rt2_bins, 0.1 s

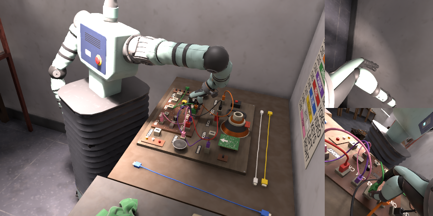R 246 -358 878, -8 -8 -99, -47 88 -3, 10, tips 13 23 105, 13 53 105, 5 37 54. L 52 303 646, 94 1 35, -27 -61 74, 81, tips 13 10 103, 18 -89 104, 3 -90 105. Base. Camera -593 -1050 1613, 56 61 -56, 76 -65 4

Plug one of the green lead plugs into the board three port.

0 129 129 126 128 128 128 255 128 128 128 128 128 128 128 128 128 128 128 128 128 128 128 0 128 128 128 128 128 128 128 128 128 128 128 128
